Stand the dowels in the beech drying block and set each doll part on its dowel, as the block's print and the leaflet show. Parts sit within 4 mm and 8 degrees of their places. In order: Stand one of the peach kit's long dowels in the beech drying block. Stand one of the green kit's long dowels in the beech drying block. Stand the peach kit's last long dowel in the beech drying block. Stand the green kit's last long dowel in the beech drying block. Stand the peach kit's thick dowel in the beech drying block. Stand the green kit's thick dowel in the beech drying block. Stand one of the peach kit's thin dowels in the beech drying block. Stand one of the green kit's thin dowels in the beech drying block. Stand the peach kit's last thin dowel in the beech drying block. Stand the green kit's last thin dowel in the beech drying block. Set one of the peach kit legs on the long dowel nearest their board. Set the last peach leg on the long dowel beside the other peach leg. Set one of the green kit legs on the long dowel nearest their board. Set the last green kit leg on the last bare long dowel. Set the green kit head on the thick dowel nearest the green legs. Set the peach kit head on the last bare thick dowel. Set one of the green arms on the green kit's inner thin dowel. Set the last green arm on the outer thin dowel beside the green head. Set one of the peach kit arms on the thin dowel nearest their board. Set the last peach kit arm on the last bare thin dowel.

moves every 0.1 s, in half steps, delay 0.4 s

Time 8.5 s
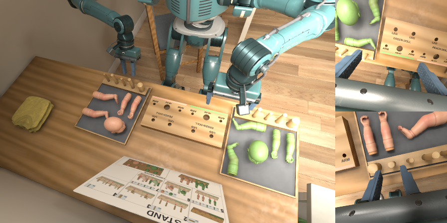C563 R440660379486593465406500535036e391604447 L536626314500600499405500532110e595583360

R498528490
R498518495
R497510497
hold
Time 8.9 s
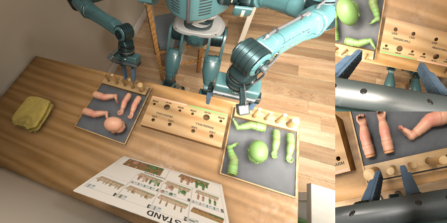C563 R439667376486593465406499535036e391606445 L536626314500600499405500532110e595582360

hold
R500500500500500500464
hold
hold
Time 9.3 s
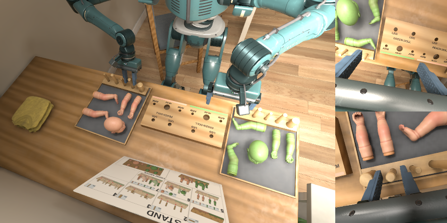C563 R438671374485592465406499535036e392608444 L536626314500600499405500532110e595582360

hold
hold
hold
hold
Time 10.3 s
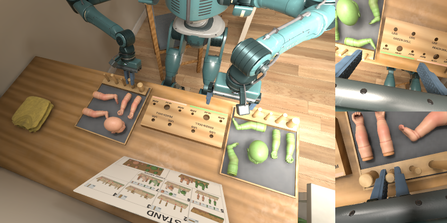C563 R438672374485592465406499535015e392608444 L536626314500600499405500532110e595582360

R526448418500490500500 L588530520486472498460
R534450410500488500500 L587528522485470500466
R539454410500486500500 L583528520485470500500
R545462411500484500500 L579528518486470498500
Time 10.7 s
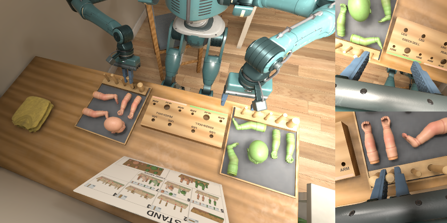C563 R439663370486592464406499534015e393605441 L548631317500600494402501522078e608585364

R551466411497484501500e556478429 L580530517487470499500
R557472412497482501500 L578532516487470499500e552530554
R563478414498480499500 L578534516485470500500e547528556
R568486417500478500500 L576536512485470500500
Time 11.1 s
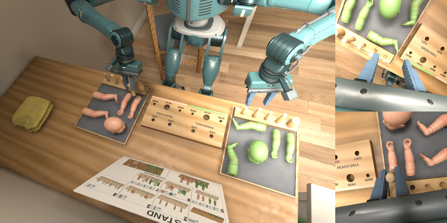C563 R446653351490593464403499526015e400601425 L566637321503598482400503500042e626591374

R575496422500476500500 L575542510486470498500
R582510430498474499500 L566548504487474499500
R582526445498474499500 L554550498489478500500
R578546474498476499500 L536544494492486499500
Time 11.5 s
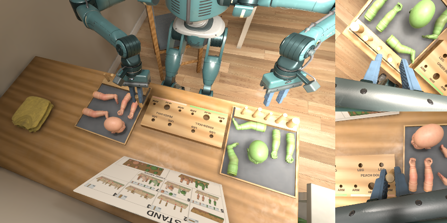C563 R458646332495593463401499513015e414597410 L584644324508596473403502477035e637598386

R567560502497478501500 L519536493496494498500
R545562522499484502500 L507520494
R524552529500490500500
R509538519
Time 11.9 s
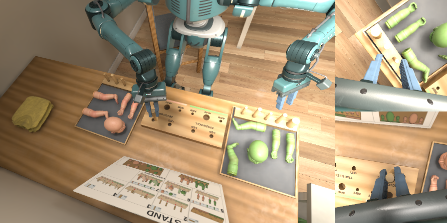C563 R475648317502593464400499494015e431600398 L598654325515593466409499458035e644605396

R500528509
R499514502 L500500500
hold
hold
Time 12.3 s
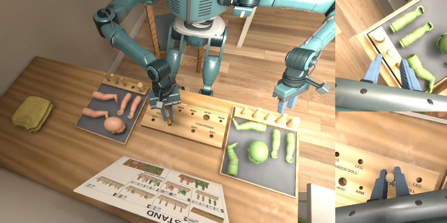C563 R486660320506593463402498481015e433605396 L601659324516592465411499455035e644606397

hold
R498502499
R499506497498500499500
R497510497
R498512499497500501500
R500512500
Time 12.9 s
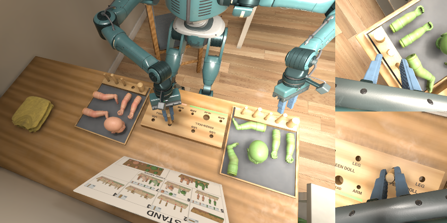C563 R486664321506593463402499481015e433607397 L600659324516592465411499455035e644606397

R500512500
R500512500
R500512500
R500510500
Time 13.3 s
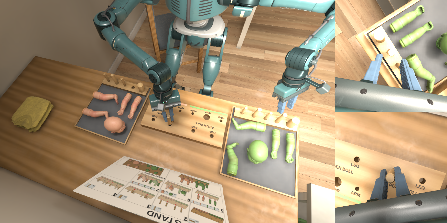C563 R485666320506592462402498481015e432608397 L600659324516592465411499455035e644606397

R500510500
R500512500
R500512500498500499500
R500510500
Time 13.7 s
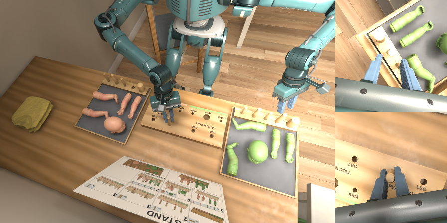C563 R485668320506592462402498481015e433609397 L600659324516592465411499455035e644606397

R500510500
R501510498
hold
hold
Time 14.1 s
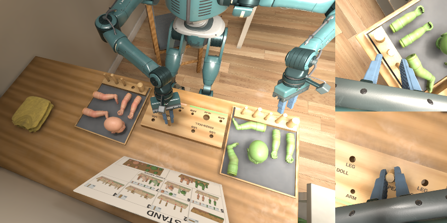C563 R485671320506592461402498481015e432611397 L600659324516592465411499455035e644606397

hold
R500500500498500499521
hold
hold
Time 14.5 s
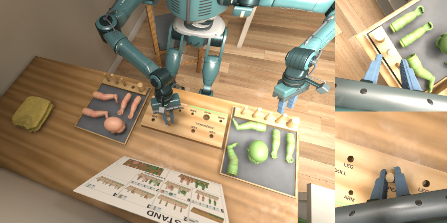C563 R485672320506592461402498481015e433612397 L600659324516592465411499455035e644606397

R500500500
hold
hold
R498490504 L501506498
